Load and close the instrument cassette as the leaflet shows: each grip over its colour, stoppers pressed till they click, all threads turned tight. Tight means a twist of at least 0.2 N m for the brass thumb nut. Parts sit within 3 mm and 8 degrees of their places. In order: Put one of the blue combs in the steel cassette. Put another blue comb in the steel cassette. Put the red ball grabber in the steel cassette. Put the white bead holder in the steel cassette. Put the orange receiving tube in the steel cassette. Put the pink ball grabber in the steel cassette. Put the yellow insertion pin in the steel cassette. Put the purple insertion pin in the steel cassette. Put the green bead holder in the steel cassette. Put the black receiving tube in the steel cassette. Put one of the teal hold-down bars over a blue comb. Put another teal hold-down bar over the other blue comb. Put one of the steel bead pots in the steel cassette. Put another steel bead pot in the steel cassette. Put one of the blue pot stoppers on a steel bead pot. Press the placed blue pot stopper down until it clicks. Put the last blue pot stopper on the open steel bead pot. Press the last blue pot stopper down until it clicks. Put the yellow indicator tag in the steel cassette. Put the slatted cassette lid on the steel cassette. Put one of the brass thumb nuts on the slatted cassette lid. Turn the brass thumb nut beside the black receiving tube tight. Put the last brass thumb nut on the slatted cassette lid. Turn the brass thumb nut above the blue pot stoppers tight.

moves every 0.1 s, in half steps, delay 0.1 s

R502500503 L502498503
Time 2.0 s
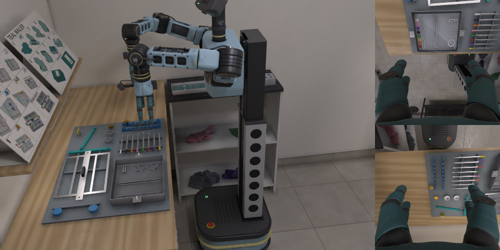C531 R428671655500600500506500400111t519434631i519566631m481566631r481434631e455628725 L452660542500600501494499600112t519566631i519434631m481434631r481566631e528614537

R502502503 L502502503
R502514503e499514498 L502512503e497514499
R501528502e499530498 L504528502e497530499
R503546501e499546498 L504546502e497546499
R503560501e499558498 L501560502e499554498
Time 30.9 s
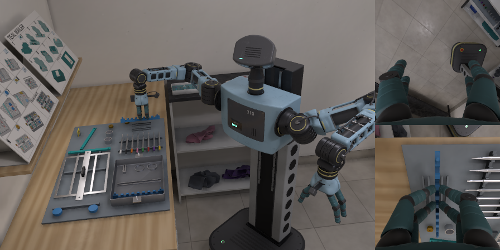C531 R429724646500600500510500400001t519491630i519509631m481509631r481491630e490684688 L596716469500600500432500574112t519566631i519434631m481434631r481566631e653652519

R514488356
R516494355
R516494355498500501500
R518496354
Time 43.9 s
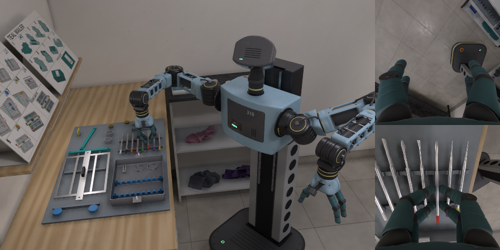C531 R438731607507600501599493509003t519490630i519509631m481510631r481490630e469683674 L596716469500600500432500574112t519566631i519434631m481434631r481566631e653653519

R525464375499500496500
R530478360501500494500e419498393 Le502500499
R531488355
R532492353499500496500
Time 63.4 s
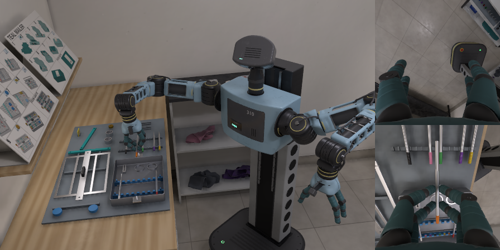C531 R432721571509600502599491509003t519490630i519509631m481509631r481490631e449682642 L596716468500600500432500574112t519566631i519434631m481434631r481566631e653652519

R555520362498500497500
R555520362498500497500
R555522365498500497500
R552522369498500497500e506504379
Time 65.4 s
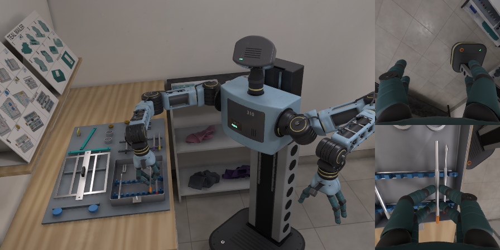C531 R448729530512599501599488509003t519490630i519509631m481509631r481490631e449683605 L596716468500600501432499574112t519566631i519434631m481434631r481566631e654652519

R501524504502500499500
R501534504
R501532504t500505498i500491496m500491496r500509496
R501524502t500502500i500497499m500497499r500503499
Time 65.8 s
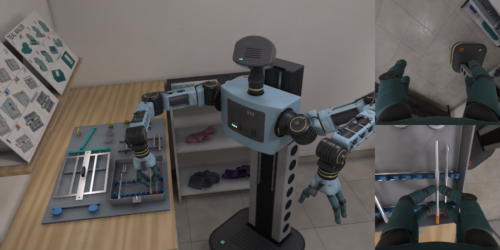C531 R448732530512599501599488509003t519490630i519509631m481509631r481490631e449685605 L596716468500600501432499574112t519566631i519434631m481434631r481566631e654652519

Rt500499500i500501500m500501500r500499500
R501504502t500498500i500502500m500502500r500498500
hold
hold
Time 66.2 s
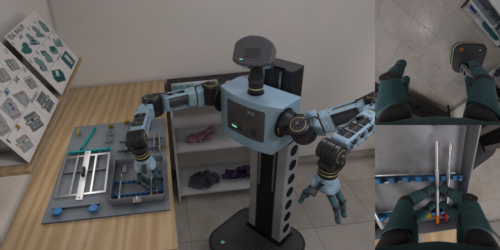C531 R448735530512599502599488509007t519488631i519511631m481511631r481488631e449686605 L596716468500600501432499574112t519566631i519434631m481434631r481566631e654652519

hold
Rt500501500
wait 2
R499486503
R496470505
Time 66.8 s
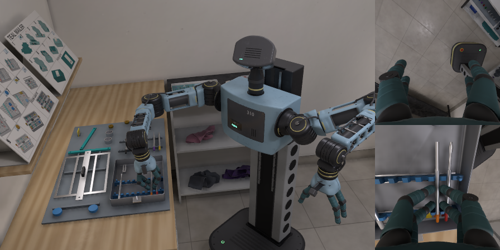C531 R448735530512599502599488509006t519489631i519511631m481511631r481488631e449686605 L596716468500600501432499574112t519566631i519434631m481434631r481566631e654652519

R490448521498500501500t500499500i500501500m500502500r500499500
R486434544499500503500t500498500i500502500
R479436578499500506500
R472448607499500506500t500497500i500503500m500502500r500498500e486478595
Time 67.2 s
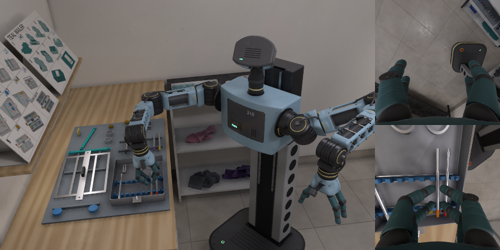C531 R447729532511599501599488509008t519488631i519512631m481513631r481487631e448684607 L596716468500600501432499574112t519566631i519434631m481434631r481566631e654652519

R465468629500500507500m500502500e490484619
R462482638500500507500
R462492641500500507500
R462496641501500509500
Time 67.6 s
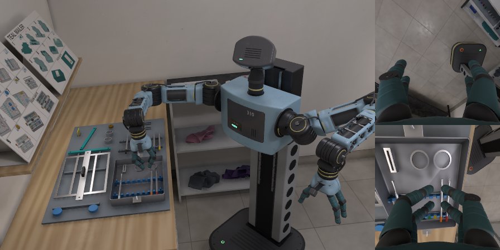C531 R441722553507600500599493509013t519485631i519515631m481515631r481486631e447681630 L596716468500600501432499574112t519566631i519434631m481434631r481566631e654653519

R463498640501500509500t500502499i500495498m500495498r500505498
R463500640501500509500t500502500i500498500m500498500r500501500
R462500641501500509500t500502500i500496499m500496499r500504499
R463500643501500509500t500504499i500493498m500493498r500507498
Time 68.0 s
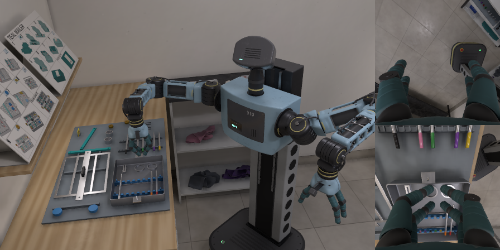C531 R435721574502600499600498509009t519487630i519513630m481512630r481488630e452682650 L596716468500600501432499574112t519566631i519434631m481434631r481566631e653653519

R463504643501500509500t500499501i500502501m500502501r500498501
R463510640501500509500t500501500i500498500m500498500r500502500
R466526630501500509500t500499501i500504502m500504502r500496502
R471540615
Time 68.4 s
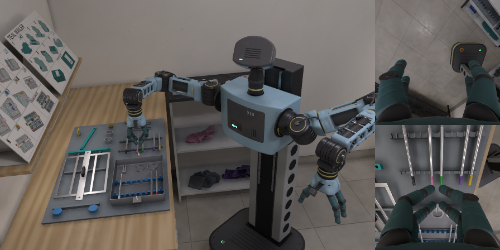C531 R428722596497600499600503509006t519488631i519511630m481510630r481490630e462683667 L596716469500600501432499574112t519566631i519434631m481434631r481566631e653653519

R479548583501500504500
R487544551
R494530523
R500516510501500502500
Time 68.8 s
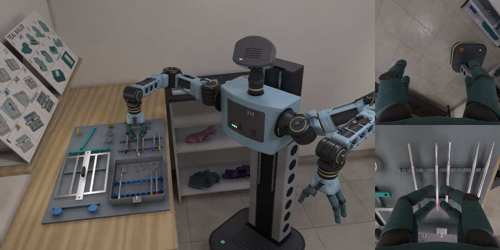C531 R425729609495600499599505509009t519487631i519513631m481513631r481487631e469683674 L596716469500600500432499574112t519566631i519434631m481434631r481566631e653653519

hold
hold
hold
hold
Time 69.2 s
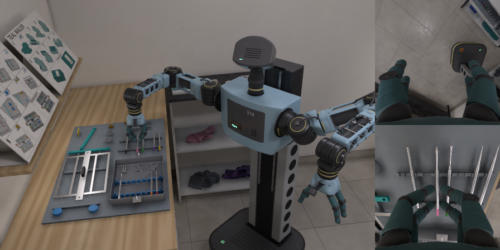C531 R425731610494600500599506509009t519487631i519513631m481513631r481487631e469683674 L596716469500600500432500574112t519566631i519434631m481434631r481566631e653653519

hold
R502498499
hold
hold
R502500499
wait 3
R500506500
R500514500500498500500
R499522498
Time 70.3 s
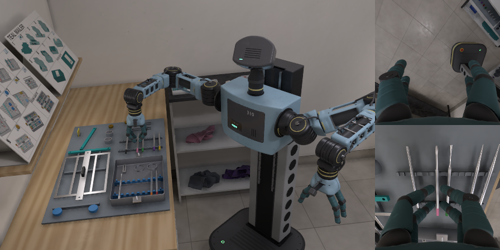C531 R425731610494600500599506509009t519487631i519513631m481513631r481487631e469683674 L596716469500600500432500574112t519566631i519434631m481434631r481566631e653653519

R499526498
R500524500
R500522500
R501514502
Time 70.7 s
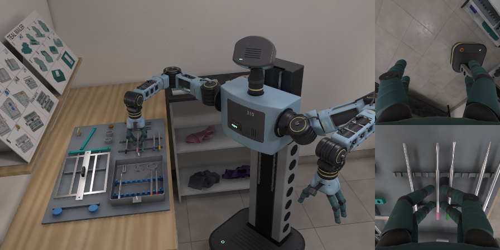C531 R424735609494600500599506510009t519487631i519513631m481513631r481487631e468684674 L596716468500600500432500574112t519566631i519434631m481434631r481566631e653653519

hold
hold
R501500502t500505500i500495500m500495500r500505500
hold
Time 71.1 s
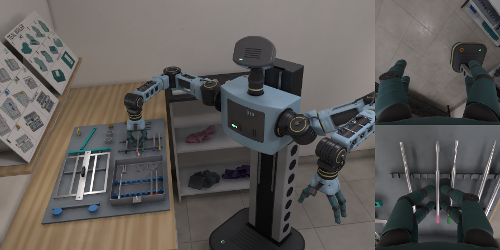C531 R424737609494600500599506510009t519488631i519513631m481512631r481487631e468684674 L596716468500600500432500574112t519566631i519434631m481434631r481566631e653653519

Rt500505500i500495500m500495500r500505500
Rt500502499i500496498m500496498r500504498
Rt500505497i500491495m500491495r500509495
Rt500508495i500486493m500487493r500513493
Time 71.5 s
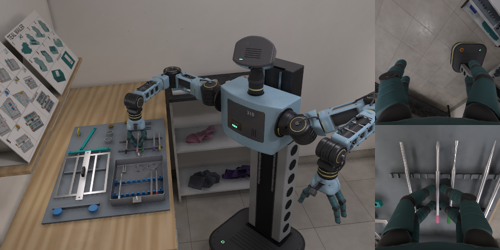C531 R424737609494600500599506510004t519490631i519511632m481510632r481490632e468684674 L596716468500600500432499574112t519566631i519434631m481434631r481566631e653653519

Rt500508496m500487494
R501486502
R502472499
R501446487
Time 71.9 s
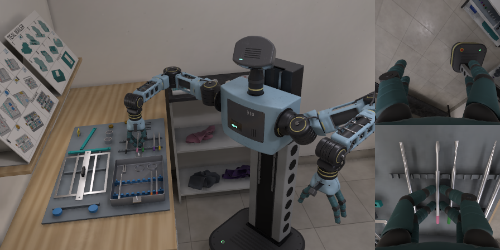C531 R424736609494600500599506510003t519491630i519510631m481510631r481491631e468684674 L596716469500600500432500574112t519566631i519434631m481434631r481566631e653653519

R501428470
R498424438499500503500
R499436408e442494431
R498460382e433494410
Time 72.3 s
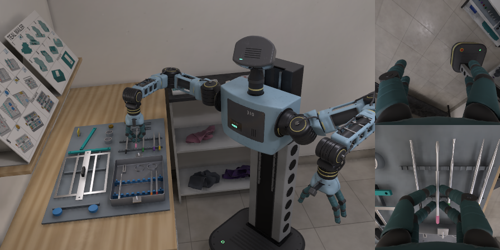C531 R424726604494600499599506510003t519491630i519510631m481510631r481491631e463683668 L596716469500600500432500574112t519566631i519434631m481434631r481566631e653653519

R499480369499500503500e434490398
R499496362
R499504362498500504500
R501508361498500504500
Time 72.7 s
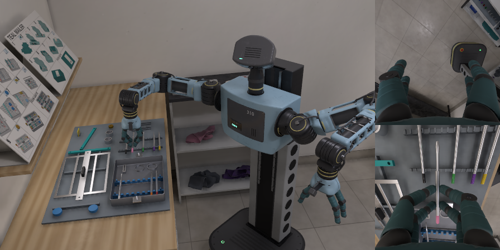C531 R423722583493600500599507510003t519491630i519510631m481510631r481491631e452682651 L596716468500600500432500574112t519566631i519434631m481434631r481566631e653652519

R501510361
R501510361499500506500
R500512359
R498512360
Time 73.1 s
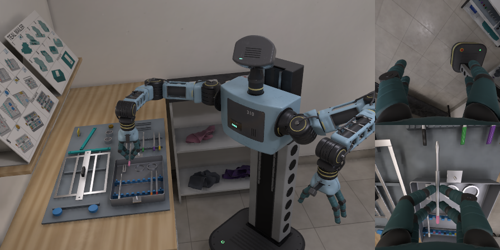C531 R423724561491600500599509510003t519491630i519510631m481510631r481491631e447682631 L596716468500600500432500574112t519566631i519434631m481434631r481566631e653652519

R499512362498500504500
R500514366496502505500e513494374
R500516378
R499518403
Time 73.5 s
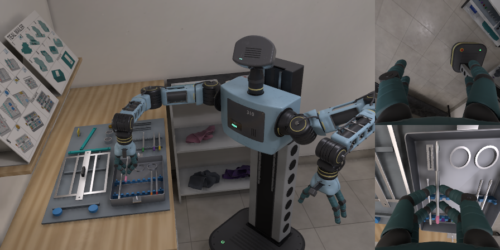C531 R423726541490600500599510510003t519491630i519510631m481510631r481491631e447682615 L596716468500600500432500574112t519566631i519434631m481434631r481566631e653652519

R499516432498500504500
R499512464
hold
R499502498
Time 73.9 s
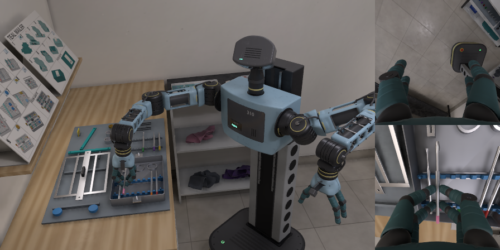C531 R423728527488599499599512509003t519491630i519510631m481510631r481491631e450682601 L596716468500600501432499574112t519566631i519434631m481434631r481566631e654652519

R498500501
hold
hold
hold
hold
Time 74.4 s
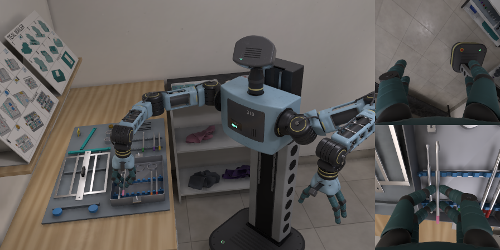C531 R422729527488599499599512509003t519491630i519510631m481510631r481491631e450682601 L596716468500600501432499574112t519566631i519434631m481434631r481566631e654652519

hold
R501500504
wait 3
R499506503
R498514504
R499522506
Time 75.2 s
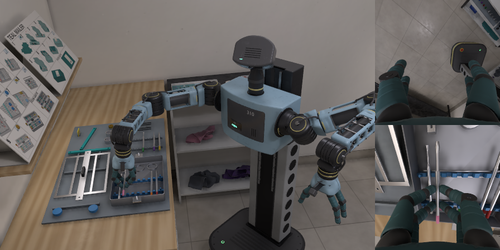C531 R422729527488599499599512509003t519491630i519510631m481510631r481491631e450682601 L596716468500600501432499574112t519566631i519434631m481434631r481566631e654652519

R501526504
R501526504
R502522503t500505498i500490496m500490496r500509496
R501514502t500502500i500497499m500497499r500503499
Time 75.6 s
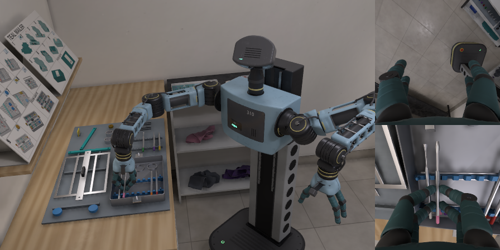C531 R422734528488599499599512509003t519491630i519510631m481510631r481490631e450684602 L596716468500600501432499574112t519566631i519434631m481434631r481566631e654652519

Rt500499500i500501500m500501500r500499500
Rt500498500i500503500m500503500r500498500
R499500503
hold
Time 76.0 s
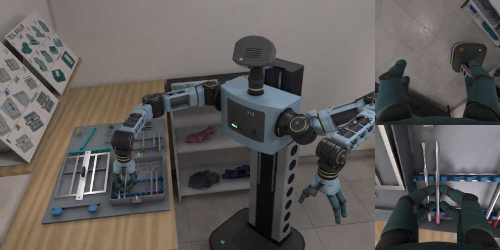C531 R422735527488599499599512509007t519489631i519513631m481512631r481489631e450685602 L596716468500600501432499574112t519566631i519434631m481434631r481566631e654652519

R499500503r500499500
Rt500499500
Rr500498500
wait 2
R502486503t500499500
R503468505r500498501
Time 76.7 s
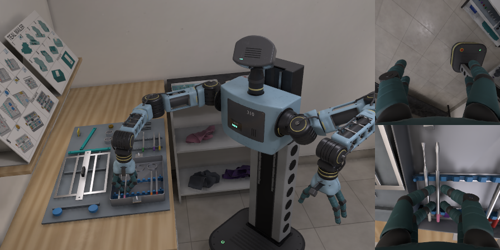C531 R422735528488599499599512509008t519489630i519513631m481513631r481488630e450685602 L596716468500600501432499574112t519566631i519434631m481434631r481566631e654652519

R508440519
R513420540501500497500
R524424573501500494500t500499501
R533442606502500492500t500497501i500502500m500502500r500498500e481480603
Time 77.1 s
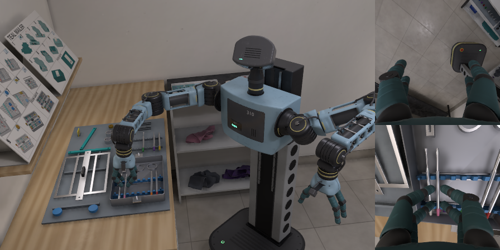C531 R423726531488599499599512509009t519488630i519513631m481513631r481487631e449681607 L596716468500600501432499574112t519566631i519434631m481434631r481566631e654652519

R539468629502500492500
R543490643502500492500
R546504646502498489500
R548510647502498489500t500501500i500499500m500499500r500501500
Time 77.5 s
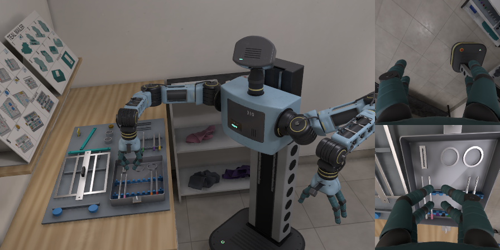C531 R429721550492600498599509509013t519485631i519515631m481514631r481485631e447681628 L596716468500600501432499574112t519566631i519434631m481434631r481566631e654653519

R547512645504500488500t500505498i500494498m500494498r500506498
R547514645504500488500t500501500i500499500m500499500r500501500
R546516646t500503499i500495499m500495499r500505499
R547516645502500489500t500499501i500501501m500501501r500499501
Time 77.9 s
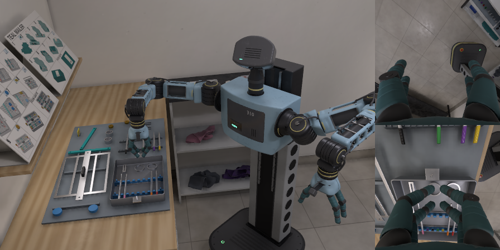C531 R437723572497600499599503510008t519487631i519512630m481512630r481488630e452683650 L596716468500600501432499574112t519566631i519434631m481434631r481566631e653653519

R548516647502500489500
R547516645504500488500
R547520641
R544526630503498491500m500501500
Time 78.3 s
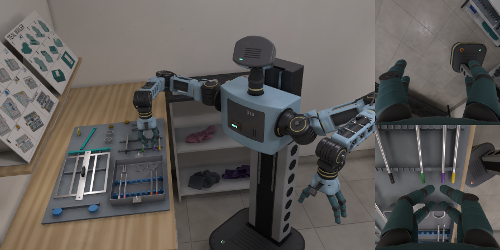C531 R443725592501600499600499510009t519487631i519512631m481512631r481488631e461683666 L596716469500600501432499574112t519566631i519434631m481434631r481566631e653653519

R535530603
R525530571503500493500
R515522539
hold
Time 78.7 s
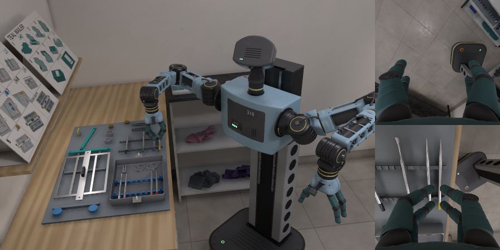C531 R449730611505600500599495510009t519487631i519512631m481513631r481487631e477682681 L597716469500600500432499574112t519566631i519434631m481434631r481566631e653653519

hold
hold
hold
hold
hold
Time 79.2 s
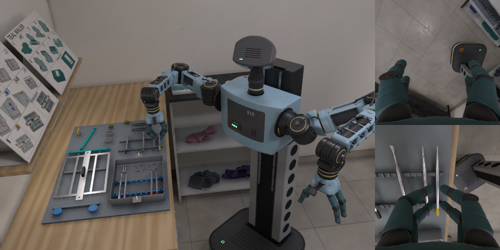C531 R450731612506600501599494510009t519487631i519512631m481513631r481487631e478682681 L596716469500600500432500574112t519566631i519434631m481434631r481566631e653653519

hold
R500500500
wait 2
R502508499
R502516499
R502524499
R503526501
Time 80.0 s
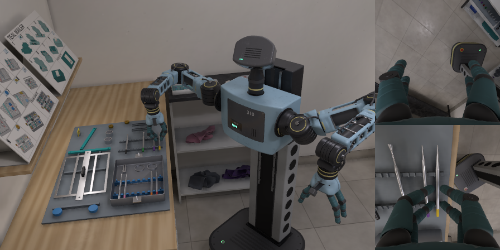C531 R450733612506600501599494510009t519487631i519512631m481513631r481487631e477682681 L596716469500600500432500574112t519566631i519434631m481434631r481566631e653653519

R501524502
R503522501
hold
hold
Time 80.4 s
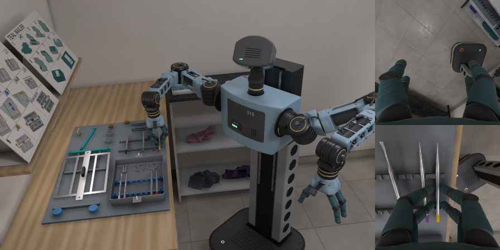C531 R450736612506600501599494510009t519487631i519512631m481513631r481487631e478682681 L596716469500600500432499574112t519566631i519434631m481434631r481566631e653653519

hold
Rt500505500i500495500m500495500r500505500
R498502501
Rt500505500i500495500m500495500r500505500
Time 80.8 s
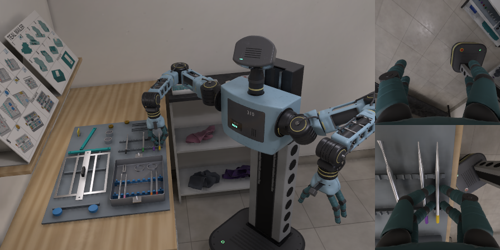C531 R450737612506600501599494510005t519490632i519511632m481511631r481490631e478682681 L596716469500600500432499574112t519566631i519434631m481434631r481566631e653653519

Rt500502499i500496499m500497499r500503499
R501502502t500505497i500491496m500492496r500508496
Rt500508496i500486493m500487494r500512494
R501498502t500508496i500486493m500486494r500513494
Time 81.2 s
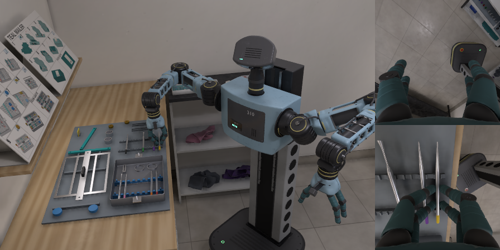C531 R450737612506600501599494510003t519491631i519510631m481510631r481491631e478682681 L596716469500600500432499574112t519566631i519434631m481434631r481566631e653653519

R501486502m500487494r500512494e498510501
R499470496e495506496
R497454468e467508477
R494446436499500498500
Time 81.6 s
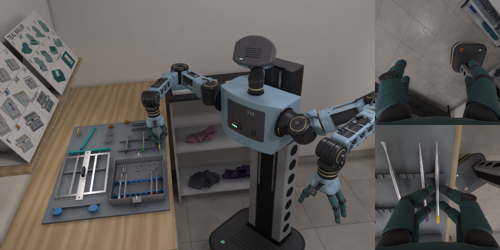C531 R450734612506600501599494510002t519491631i519510631m481510631r481491631e478682681 L596716469500600500432500574112t519566631i519434631m481434631r481566631e653652519

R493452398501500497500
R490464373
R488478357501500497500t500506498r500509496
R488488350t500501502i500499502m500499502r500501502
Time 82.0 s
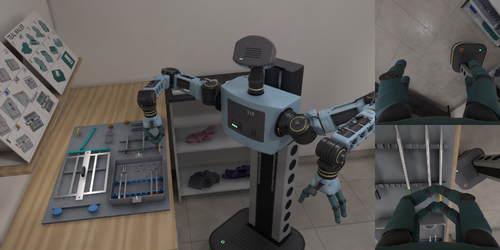C531 R448727593507600502599492510000t519494629i519505629m481506629r481494629e461683666 L596716469500600500432500574112t519566631i519434631m481434631r481566631e653652519

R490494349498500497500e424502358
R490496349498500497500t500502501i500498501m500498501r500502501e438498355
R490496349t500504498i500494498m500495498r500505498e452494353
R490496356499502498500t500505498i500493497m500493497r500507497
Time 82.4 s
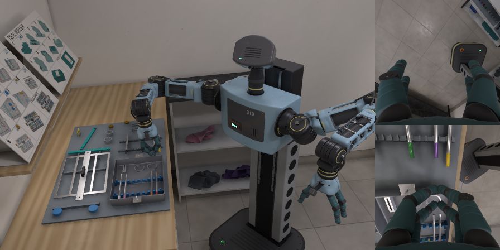C531 R446726569510600502599490510000t519494632i519507632m481507632r481493632e449683643 L596716468500600500432500574112t519566631i519434631m481434631r481566631e653652519

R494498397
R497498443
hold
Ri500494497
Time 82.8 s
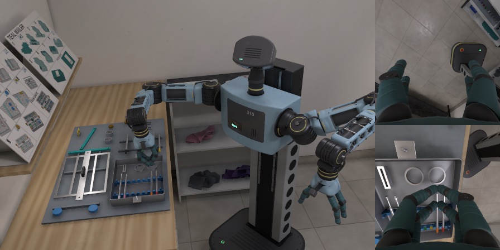C531 R445725556510599502599490509000t519494631i519506632m481506631r481494631e447683630 L596716468500600501432499574112t519566631i519434631m481434631r481566631e653652519

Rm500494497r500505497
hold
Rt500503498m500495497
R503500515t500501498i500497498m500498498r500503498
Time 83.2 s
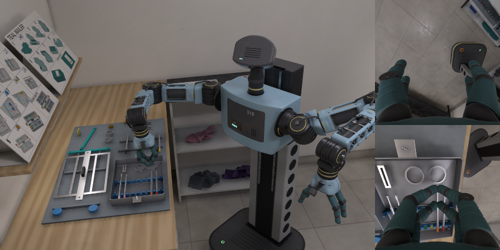C531 R445725556510599501599490509000t519494631i519506631m481506631r481494631e447683630 L596716468500600501432499574112t519566631i519434631m481434631r481566631e653652519

R503500532t500495499i500504499m500504499r500496499
R507500566t500491500i500509500m500509500r500491500
R509502601499500503500t500494501i500506501m500505501r500494501
R511502628t500496501i500505501m500504501r500496501
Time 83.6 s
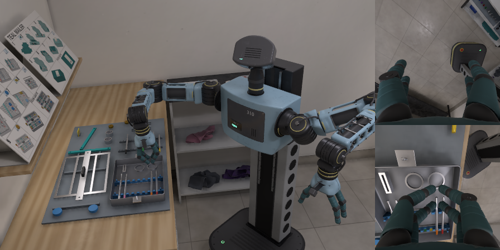C531 R446726563509600501599490509009t519487631i519512631m481512631r481488631e448683638 L596716468500600501432499574112t519566631i519434631m481434631r481566631e653652519

R513504645499500503500t500499500i500502500
R513504652i500501500
R514506653501500502500
R515510651502498503500t500501500i500499500
